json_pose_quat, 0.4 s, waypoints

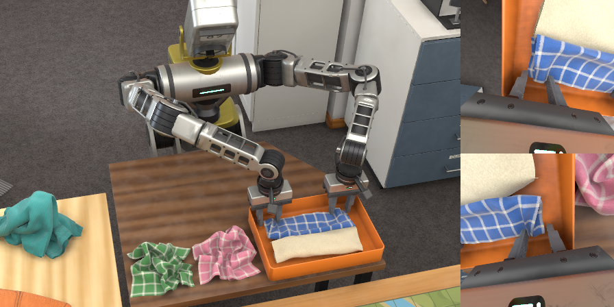R 502 59 820, 0 4 -100, -3 -100 -4, 38. L 514 265 819, 0 -4 -100, -5 -100 4, 38. Base. Camera 1632 -407 2164, -71 22 -67, 28 96 2
{"right": {"position": [0.502, 0.059, 0.820], "rotation": [0.018, -1.000, 0.016, 0.000], "gripper": 0.038}, "left": {"position": [0.514, 0.265, 0.819], "rotation": [0.019, 1.000, -0.025, -0.001], "gripper": 0.038}, "base": [0.000, 0.000, 0.000]}

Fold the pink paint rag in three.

{"right": {"position": [0.512, 0.047, 0.903], "rotation": [0.000, -0.999, 0.016, -0.035]}, "left": {"position": [0.521, 0.253, 0.904], "rotation": [0.000, 1.000, -0.021, 0.018]}}
